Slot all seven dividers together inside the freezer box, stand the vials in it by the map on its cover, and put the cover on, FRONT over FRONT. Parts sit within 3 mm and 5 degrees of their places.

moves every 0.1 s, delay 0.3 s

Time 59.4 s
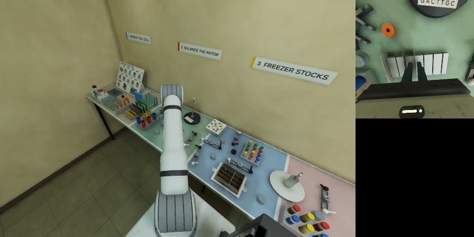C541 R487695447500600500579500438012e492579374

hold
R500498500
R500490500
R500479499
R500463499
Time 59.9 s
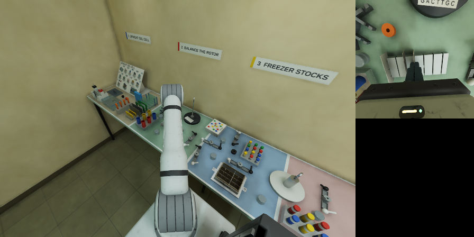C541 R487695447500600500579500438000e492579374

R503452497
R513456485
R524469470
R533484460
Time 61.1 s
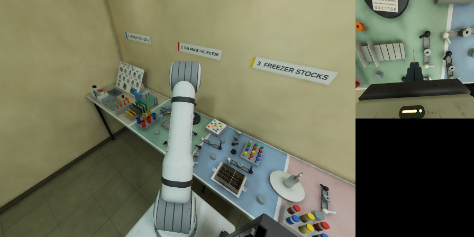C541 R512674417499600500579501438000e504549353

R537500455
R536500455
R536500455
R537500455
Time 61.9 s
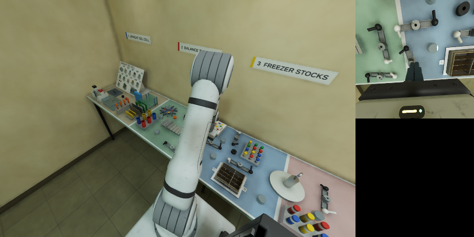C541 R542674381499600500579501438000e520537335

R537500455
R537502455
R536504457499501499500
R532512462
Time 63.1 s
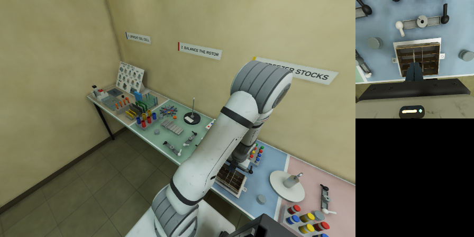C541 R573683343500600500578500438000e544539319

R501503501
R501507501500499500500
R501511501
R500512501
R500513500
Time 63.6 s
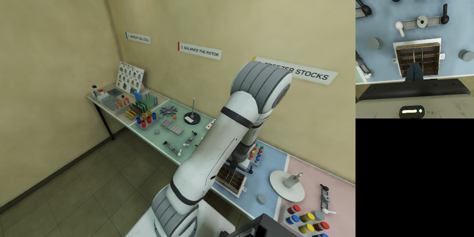C541 R573684344500600500578500438000e544539320

R500513500
R500514500
R500514500
R500513501
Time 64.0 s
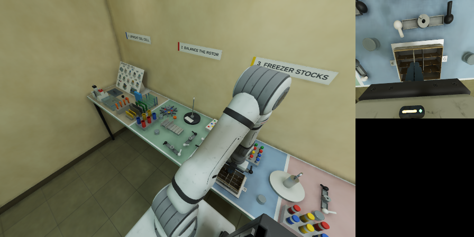C541 R573689344500600500579500438000e547542322

R500511500
R500507500
hold
R500501500
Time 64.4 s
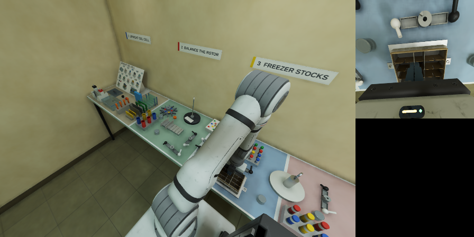C541 R573694344500600500579500438000e550546325

hold
hold
R500501500500500500512
hold
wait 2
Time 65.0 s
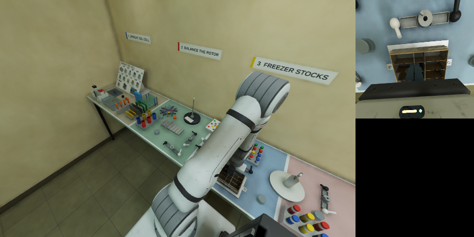C541 R574695344500600500579500438000e552547326

R500494500
R500484500
R494473506
R485466517
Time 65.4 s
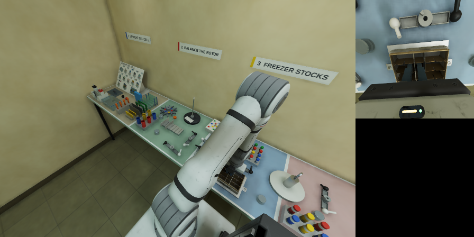C541 R573695344500600500579500438012e552548326

R474470531
R466482540
R462494545
R461499547
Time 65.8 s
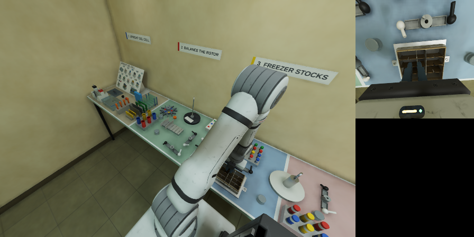C541 R571686347500600500579500438012e544541323

R460500548
R460500547
R460500547
R461500547
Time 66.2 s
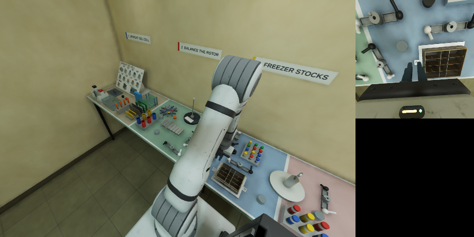C541 R557681363500600499579499438012e533539330

R461500547
R461500547
R460500547
R460500547
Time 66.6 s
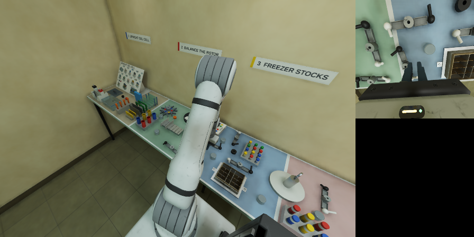C541 R541681382500600499579499438012e522541340

R461500547
R461500547
R461500547
R461500547
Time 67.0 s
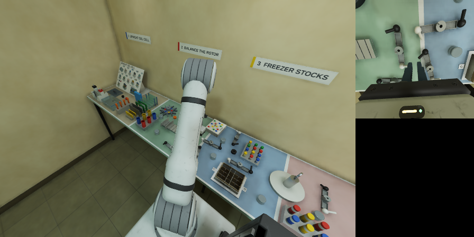C541 R523681403500600499579499438012e511548351

R461500547
R461500547
R461500547
R461500547
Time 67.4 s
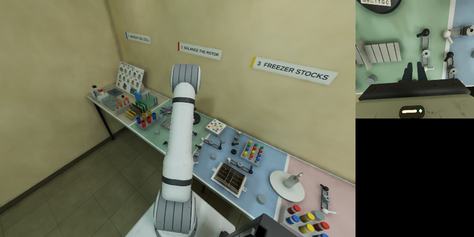C541 R509682419500600499579499438012e504553357

R462504544
R465510541
R474516531
R485517519
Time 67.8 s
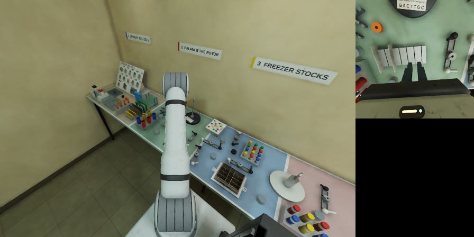C541 R493682438500600499579499438012e495564366

R495513507
R499506502
hold
hold
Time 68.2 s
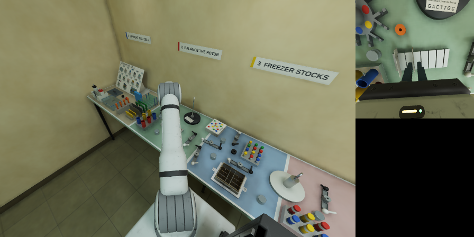C541 R483687450500600499579499438012e489577373

hold
hold
R500506500
R500513500
R500518500
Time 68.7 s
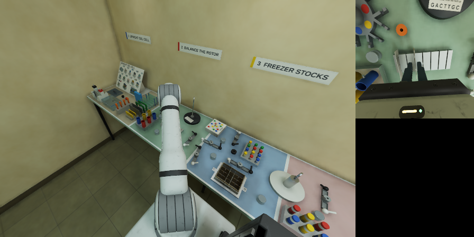C541 R482689451500600500579500438012e489579374

R500515500
R500509500
hold
hold
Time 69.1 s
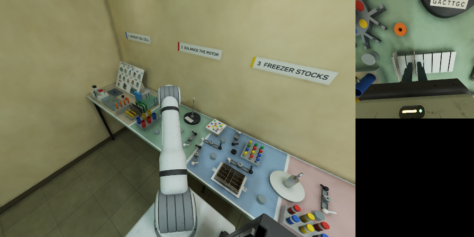C541 R482694451500600500579500438012e489581375

hold
R500500499500500500488
hold
hold
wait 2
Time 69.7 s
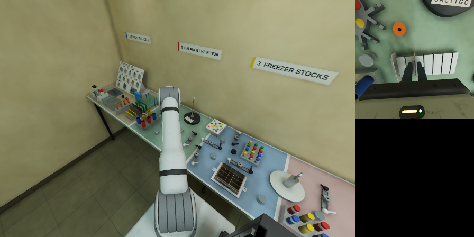C541 R482695451500600500579500438012e489583375

hold
R500494500
R500484500
R501468500
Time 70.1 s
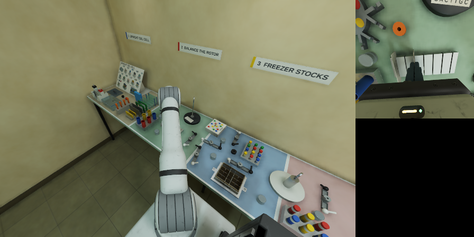C541 R482695451500600500579500438000e489583375

R501453499
R509451490
R521463475
R534479461
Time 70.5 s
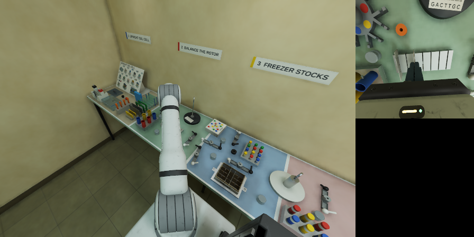C541 R482687451500600500579500438000e489579374

R539491456
R540497455
R539500454
R540500454
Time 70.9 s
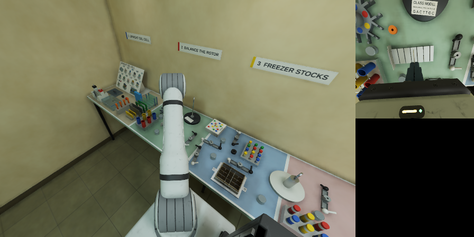C541 R491674441500600500579500438000e493563365

R540500454
R540500454
R540500454
R540500454
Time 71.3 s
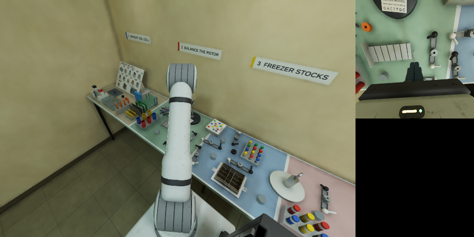C541 R507674423500600500579500438000e502551356

R540500455
R539500455
R539500454
R540500454
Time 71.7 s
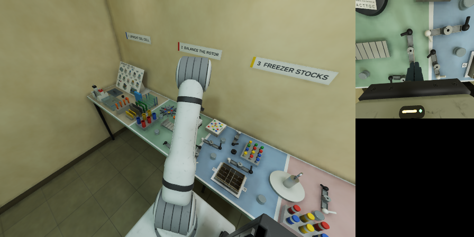C541 R523674404500600500579500438000e510544347

R540500454
R540500455
R540500455
R540500454
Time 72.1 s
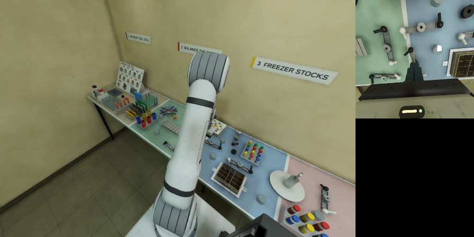C541 R539674386500600500579500438000e518539338

R540500454
R540499454
R540500455
R540501455
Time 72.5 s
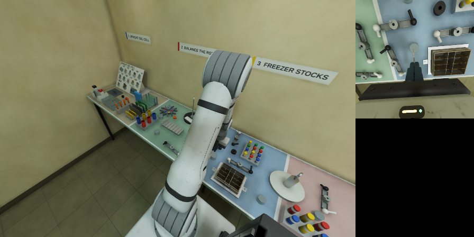C541 R555674368499600500579500438000e527536329

R540502455
R537507457
R533516462
R525522472
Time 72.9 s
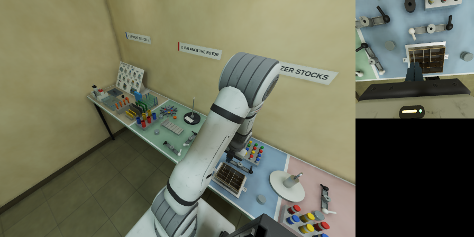C541 R571674350499600500579501438000e536534319

R514522485
R505515495
R501507500
hold
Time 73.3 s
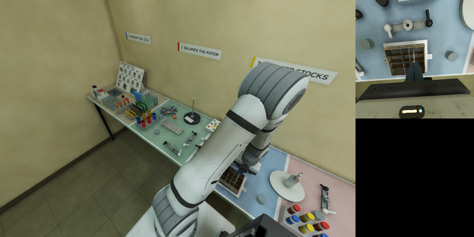C541 R583680336499600500579501438000e546538313

hold
hold
hold
R500503500
R500507500
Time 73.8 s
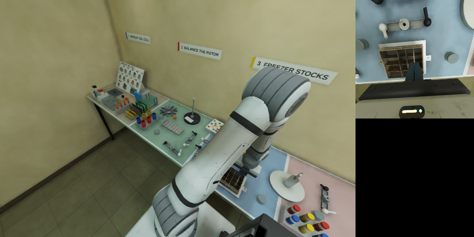C541 R584683336500600500579500438000e549540314

R500510500500501500500
R499512500
R499513500
R500514500
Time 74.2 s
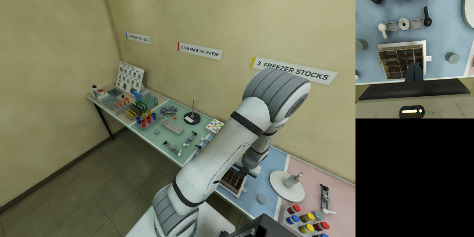C541 R584685336500600500579500438000e550541315

R500514501
R500514500
R500513500
R500511500
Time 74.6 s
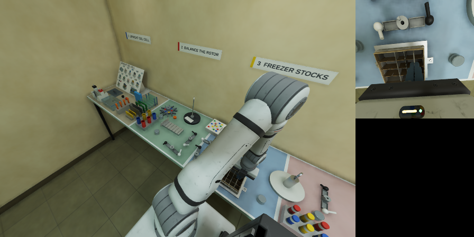C541 R584690336500600500578500438000e554544317

R500507500
hold
hold
R500501500500500500512
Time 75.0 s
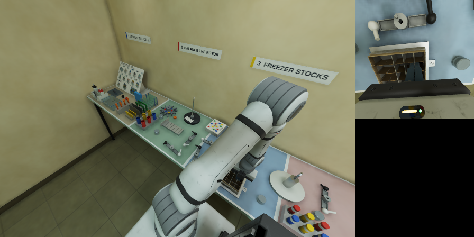C541 R584695336500600500578500438001e557548319

hold
hold
hold
R500493500
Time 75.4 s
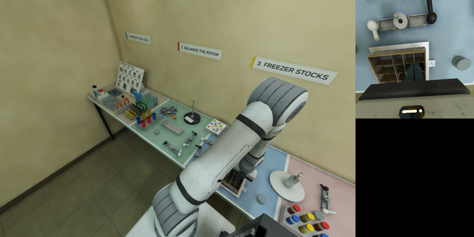C541 R584695336500600500578500438006e557548319

R500483500
R494473507
R482469519
R471473532
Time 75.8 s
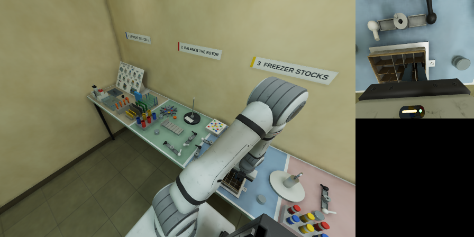C541 R584693336500600500578500438012e556546318

R464484541
R460494544
R459499546
R458500546
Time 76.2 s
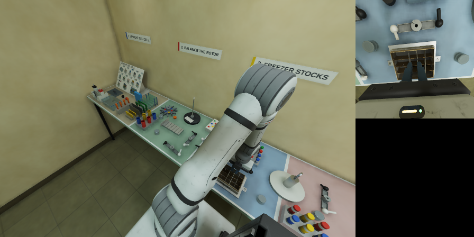C541 R576683344500600500578500438012e547540319

R459500546
R459500546
R459500547
R459500546
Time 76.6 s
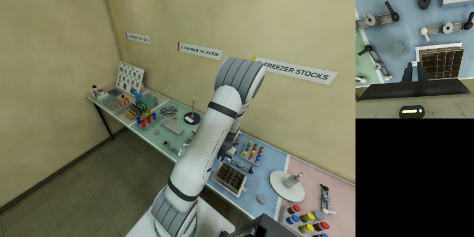C541 R560682362500600499578499438012e536539329

R459500547
R459500546
R459500546
R460500546
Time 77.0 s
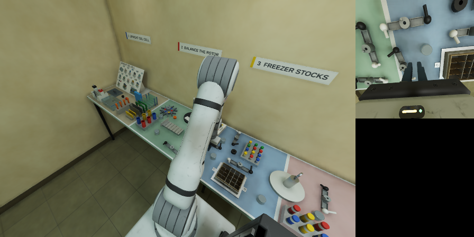C541 R543682380500600499578499438012e525541339

R460500546
R459500546
R459500546
R459500546
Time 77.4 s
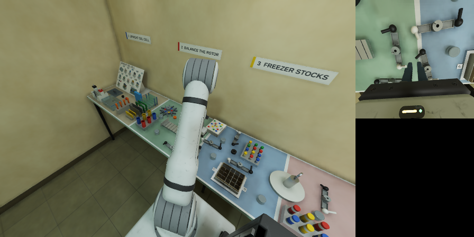C541 R525682401500600499578499438012e513547349

R460500545
R459499546
R459499546
R459500546
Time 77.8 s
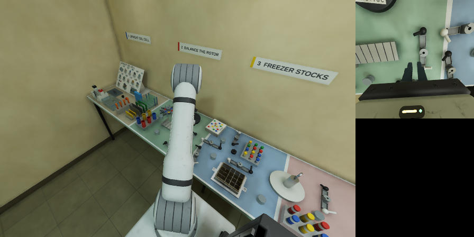C541 R510682417500600499578499438012e506552356

R460500545
R460500545
R459500545
R461504544
